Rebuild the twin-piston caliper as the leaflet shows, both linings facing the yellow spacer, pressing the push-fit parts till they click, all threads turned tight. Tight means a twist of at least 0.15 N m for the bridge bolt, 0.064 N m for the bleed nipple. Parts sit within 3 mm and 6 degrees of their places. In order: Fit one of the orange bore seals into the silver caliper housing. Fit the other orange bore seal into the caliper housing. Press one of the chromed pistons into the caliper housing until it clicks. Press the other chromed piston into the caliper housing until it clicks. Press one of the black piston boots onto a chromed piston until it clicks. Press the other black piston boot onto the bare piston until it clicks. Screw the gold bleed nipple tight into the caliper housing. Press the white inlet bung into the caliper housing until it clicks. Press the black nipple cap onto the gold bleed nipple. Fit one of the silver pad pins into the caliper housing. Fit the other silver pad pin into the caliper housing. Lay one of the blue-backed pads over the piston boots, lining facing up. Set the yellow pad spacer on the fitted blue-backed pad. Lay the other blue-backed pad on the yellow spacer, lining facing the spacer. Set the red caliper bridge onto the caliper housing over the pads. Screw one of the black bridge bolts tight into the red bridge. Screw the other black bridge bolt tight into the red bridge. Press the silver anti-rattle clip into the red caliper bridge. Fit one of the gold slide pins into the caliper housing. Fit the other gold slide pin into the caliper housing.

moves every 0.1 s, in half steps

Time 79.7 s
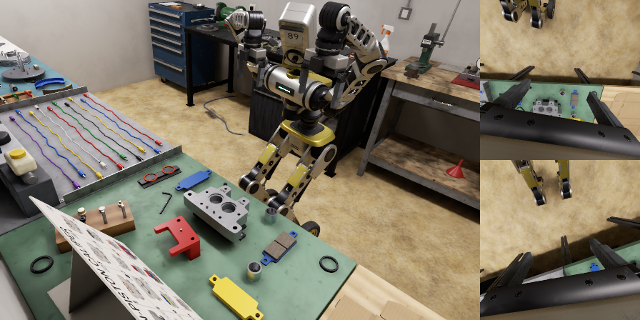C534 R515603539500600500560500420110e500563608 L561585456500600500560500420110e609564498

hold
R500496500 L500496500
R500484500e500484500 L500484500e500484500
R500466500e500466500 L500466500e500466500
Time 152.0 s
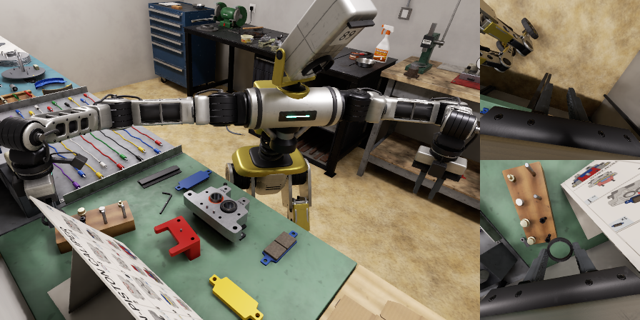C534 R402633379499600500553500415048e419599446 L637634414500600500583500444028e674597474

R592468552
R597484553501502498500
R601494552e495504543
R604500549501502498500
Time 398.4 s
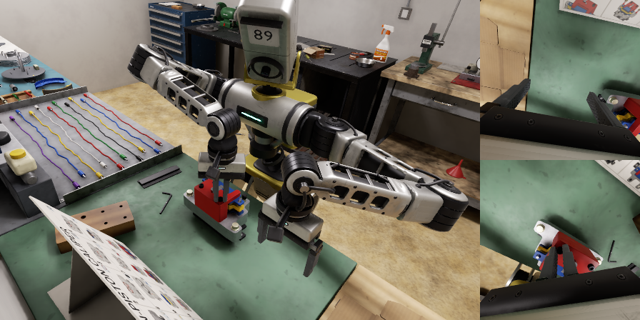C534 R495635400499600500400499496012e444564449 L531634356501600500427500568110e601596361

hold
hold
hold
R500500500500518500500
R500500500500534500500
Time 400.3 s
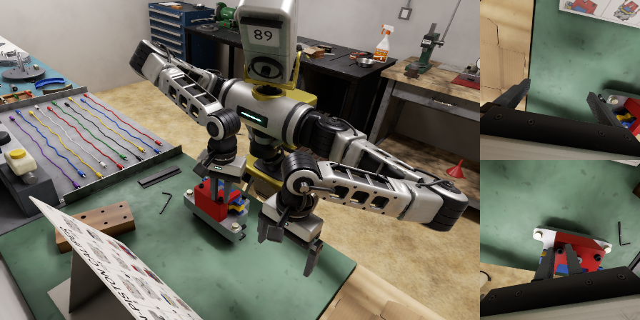C534 R495635400500600500404500529022e445562449 L531634356501600500427500568110e601596361

R499482502
R494466508
R472466528
R448476553
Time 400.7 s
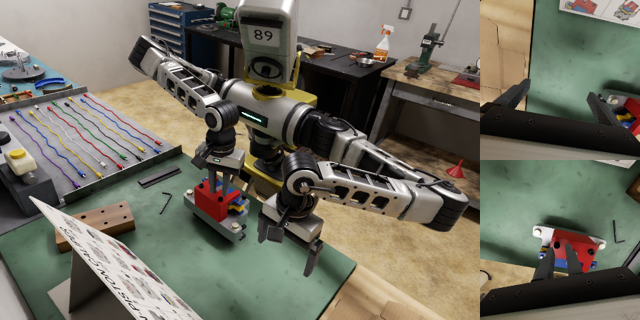C534 R493630403500600500404500529022e443560453 L531634356500600500427500568110e601596361

R430484570
R423490578
R422494581
R420496581502500499538e442504602
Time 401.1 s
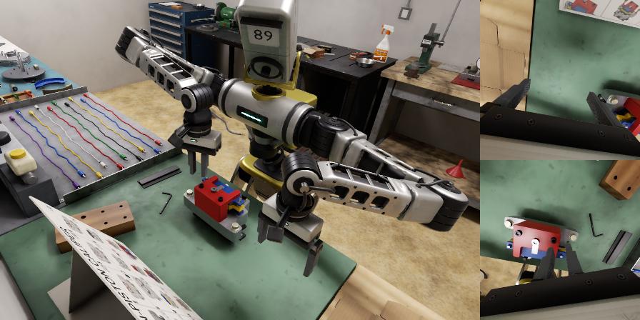C534 R479627417500600500404500529022e429559471 L531634356500600500427500568110e601596361

R420496581
R420496581
R420496581
R418496580
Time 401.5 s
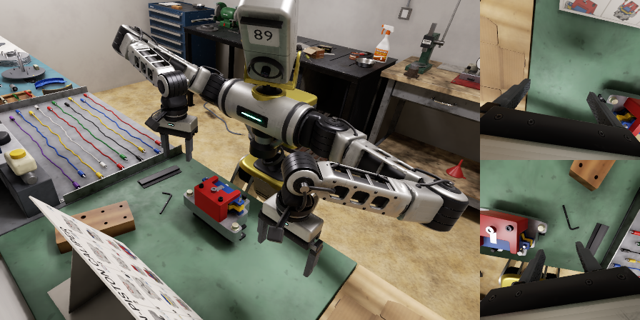C534 R460626436500600500404501530060e419563495 L531634356500600500427500568110e601596361

R420496581e482540619
R421496579e491544616
R431496568
R444496554
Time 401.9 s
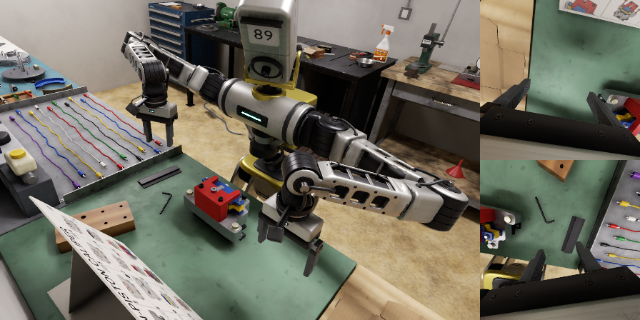C534 R444625453501600499404501530060e416573519 L531634356500600500427500568110e601596361

R469498531
R488500511
hold
hold
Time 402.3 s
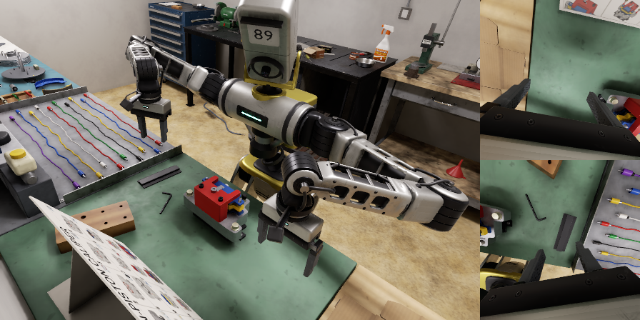C534 R440625457500600500404500529060e417576525 L531634356501600500427500568110e601596361

hold
hold
hold
hold
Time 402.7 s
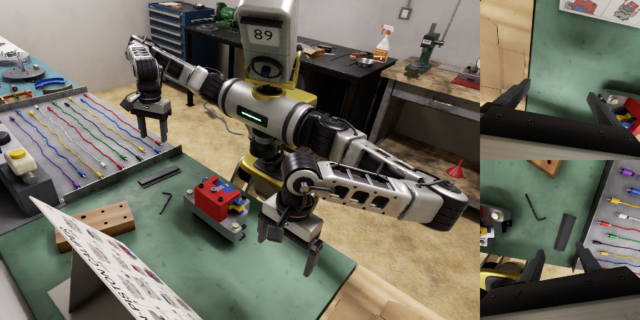C534 R440625457500600500404500529060e417576525 L531634356501600500427500568110e601596361

hold
hold
hold
hold
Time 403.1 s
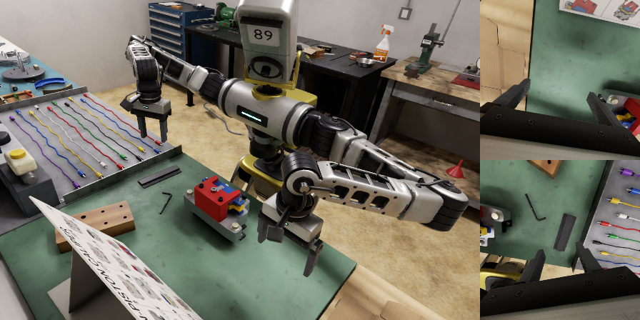C534 R440625457500600500404500529060e417576524 L531634356501600500427500568110e601596361

done
